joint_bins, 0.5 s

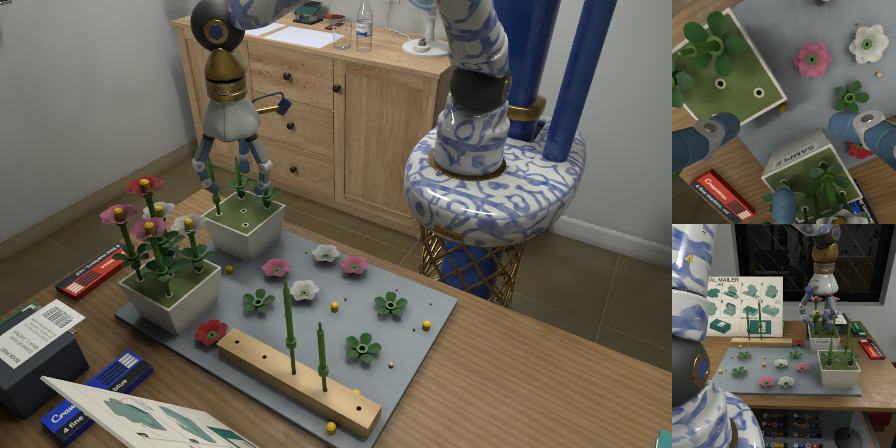R joints 2 32 -43 94 23 63 -81, 462 -263 991, 0 -1 -100, 87 49 0, 68, tips 0 -42 146, 37 21 147, -36 21 146. Torso joints 523. Base. Camera 968 263 1426, -67 -44 -60, -54 84 -1

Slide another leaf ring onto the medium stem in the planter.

82 131 134 162 137 94 193 123 128 128 128 128 128 128 128 128 128 128 128 128 128
